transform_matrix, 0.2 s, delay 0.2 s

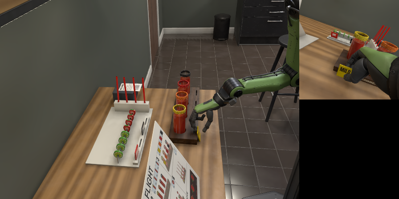R 412 -200 887, 21 23 -95, 90 -42 10, 21, tips 15 28 125, 23 65 126, 6 65 125, -10 40 66. Base. Camera 772 655 1644, -14 -83 -55, -98 21 -6
matrix: 0.376 0.901 0.214 0.412 0.878 -0.421 0.226 -0.200 0.294 0.103 -0.950 0.887; gripper: 0.021; thumb: 0.015 0.028 0.125; index: 0.023 0.065 0.126; middle: 0.006 0.065 0.125; ring: -0.010 0.040 0.066
base: 0.000 0.000 0.000

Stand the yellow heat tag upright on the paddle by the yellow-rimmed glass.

matrix: 0.374 0.903 0.213 0.408 0.879 -0.418 0.229 -0.199 0.296 0.102 -0.950 0.886; thumb: 0.015 0.029 0.124
